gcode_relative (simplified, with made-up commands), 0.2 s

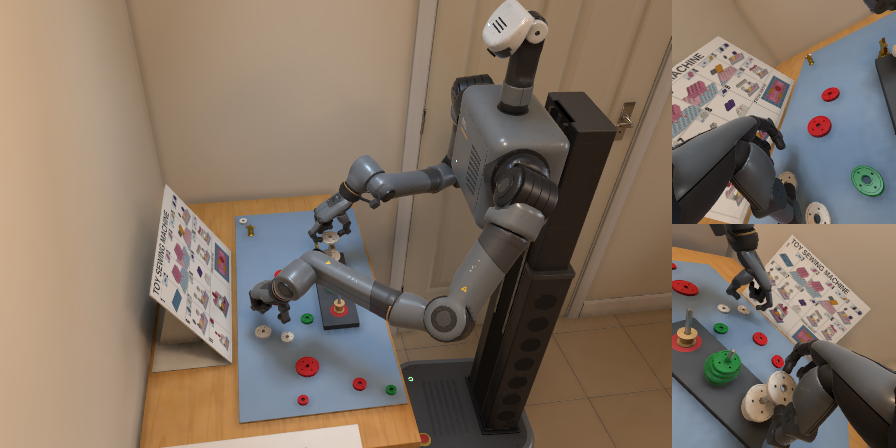R 443 -115 125, 0 -1 -100, 98 20 -1, 27, tips 17 17 108, 27 77 109, 6 44 66, -13 41 59. L 606 101 65, 0 0 -100, -70 71 0, 30, tips 17 -14 108, 27 -78 109, 6 -43 75, -13 -40 66. Base. Camera 541 1135 1181, -7 -78 -63, -100 8 2

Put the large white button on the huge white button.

T1 G91 G1 X0.0 Y0.3 Z-0.7 A0.0 B0.0 C0.0 S12.3
T2 G91 G1 X20.3 Y14.6 Z-19.3 A0.0 B0.3 C-2.3 S30.3
